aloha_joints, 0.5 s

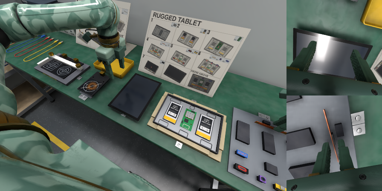R joints 98 49 -98 79 -119 94 -88, 583 -337 834, 0 0 -100, 100 0 0, 16. L joints 110 67 -95 116 130 -111 -5, 454 320 934, 0 0 -100, 100 1 0, 66. Torso joints 239. Base. Camera 174 36 1264, 53 29 -80, 49 -87 0
[1.928, 1.174, -1.654, 2.027, 2.272, -1.936, -0.082, 0.60, 1.717, 0.848, -1.704, 1.378, -2.075, 1.646, -1.534, 0.14, 0.239, 0.000, 0.000, 0.000]

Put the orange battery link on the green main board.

[1.928, 1.174, -1.654, 2.027, 2.272, -1.936, -0.082, 0.60, 1.692, 0.844, -1.703, 1.363, -2.074, 1.618, -1.540, 0.14, 0.239, 0.000, 0.000, 0.000]
